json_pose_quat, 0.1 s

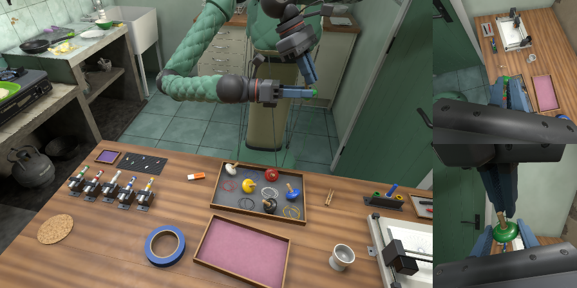R 771 11 357, 9 99 9, 94 -11 33, 48. L 768 14 395, 27 52 -81, 86 -51 -3, 9. Camera 1385 -135 692, -74 -12 -67, -16 99 -1
{"right": {"position": [0.771, 0.011, 0.357], "rotation": [0.399, -0.415, -0.532, -0.620], "gripper": 0.048}, "left": {"position": [0.768, 0.014, 0.395], "rotation": [0.165, -0.830, -0.467, -0.259], "gripper": 0.009}}

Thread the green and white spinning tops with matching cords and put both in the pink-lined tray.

{"right": {"gripper": 0.039}, "left": {"rotation": [0.164, -0.830, -0.467, -0.259]}}
